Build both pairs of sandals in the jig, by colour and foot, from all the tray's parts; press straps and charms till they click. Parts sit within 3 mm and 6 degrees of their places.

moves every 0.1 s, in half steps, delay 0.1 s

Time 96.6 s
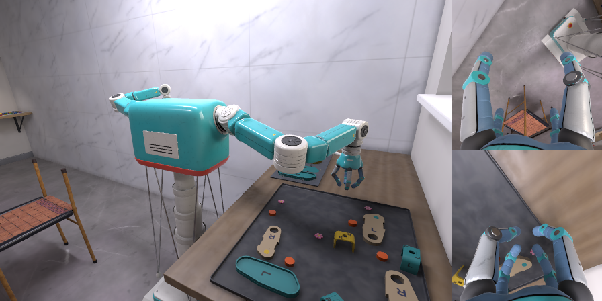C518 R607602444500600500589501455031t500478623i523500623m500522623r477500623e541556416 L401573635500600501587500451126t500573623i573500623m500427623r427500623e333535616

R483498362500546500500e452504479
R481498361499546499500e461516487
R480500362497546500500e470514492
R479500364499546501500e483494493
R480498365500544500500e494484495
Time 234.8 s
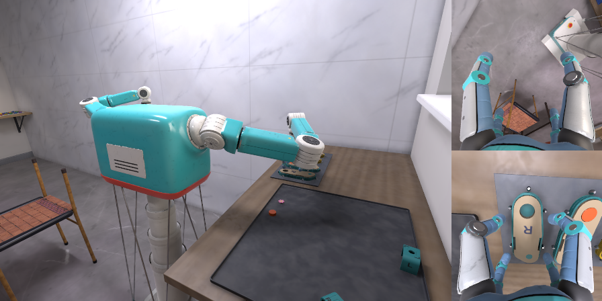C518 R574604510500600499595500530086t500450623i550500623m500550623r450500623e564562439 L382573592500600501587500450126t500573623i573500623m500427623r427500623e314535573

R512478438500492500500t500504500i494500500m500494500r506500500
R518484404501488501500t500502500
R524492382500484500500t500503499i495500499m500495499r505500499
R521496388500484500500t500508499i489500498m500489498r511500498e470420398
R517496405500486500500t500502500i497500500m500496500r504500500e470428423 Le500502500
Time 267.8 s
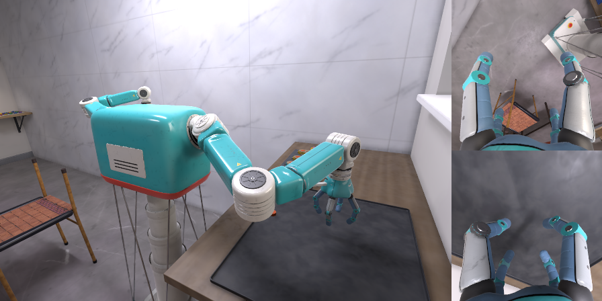C518 R574600398500600500565500576070t500458623i542500623m500542623r459500623e512560369 L382573592500600501587500450126t500573623i573500623m500427623r427500623e314535573

R486498368500506500500
R486498368499506499500
R486498368497506500500
R486498368497508500500e493504499
R488498369500508500500e506506502
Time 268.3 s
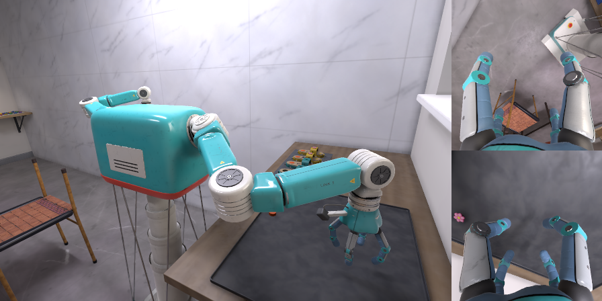C518 R571600362500600500570501572070t500458623i542500623m500542623r459500623e501557364 L382573592500600501587500450126t500573623i573500623m500427623r427500623e314535573

R487500373500506500500
R488500377497504500500
R490506400497504500500
R492514424499504499500
R497516455
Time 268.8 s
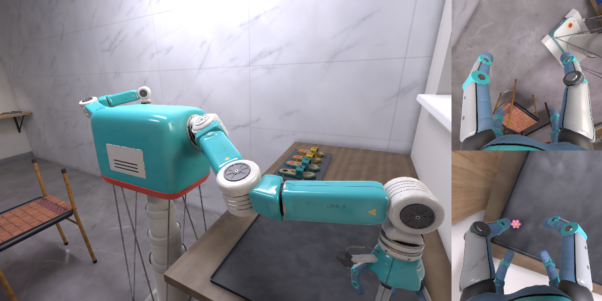C518 R569602329500600500574500567070t500458623i542500623m500542623r459500623e507554365 L382573592500600501587500450126t500573623i573500623m500427623r427500623e314535573

R500510479
R502504494
hold
hold
hold
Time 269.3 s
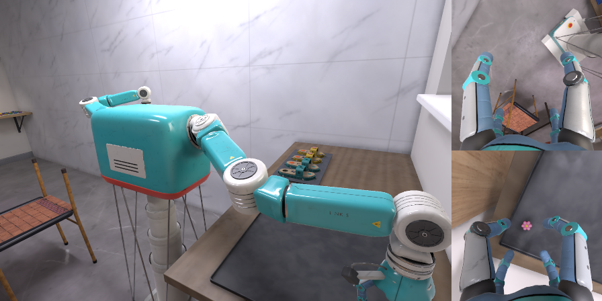C518 R569604326500600500574500567070t500458623i542500623m500542623r459500623e509554366 L382573592500600501587500450126t500573623i573500623m500427623r427500623e314535573

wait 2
R499520499t500503500i497500500m500497500r503500500
R497542497t500511500i488500500m500488500r512500500
R499552499t500512500m500488500
R500548500t500511500i488500500m500488500r512500500
R500536500t500511500i489500500m500488500r512500500
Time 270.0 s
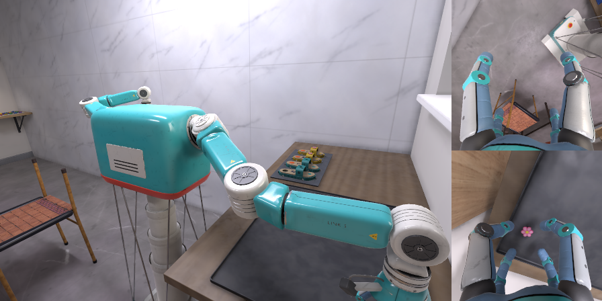C518 R569611326500600500574500567054t500467623i534500623m500534623r466500623e509558367 L382573592500600501587500450126t500573623i573500623m500427623r427500623e314535573

R500520500t500511500i489500500m500488500r512500500
R500508500t500511500i489500500m500488500r512500500
Rt500510500i489500500r510500500
Rt500503499i495500498m500494498r505500498
Rt500504498i493500497m500492497r508500497
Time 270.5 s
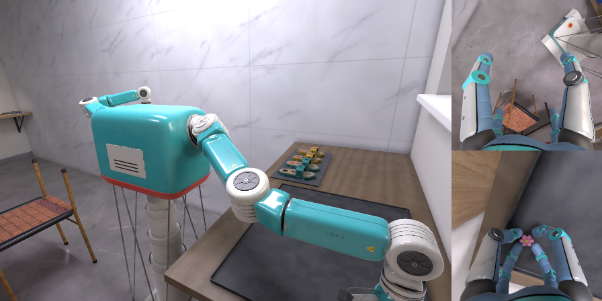C518 R569617326500600500574500567023t500483623i519500623m500518623r482500623e510560368 L382573592500600501587500450126t500573623i573500623m500427623r427500623e314535573

Rt500504498i493500497m500491497r508500497
Ri494500498m500493498r507500498
hold
hold
hold
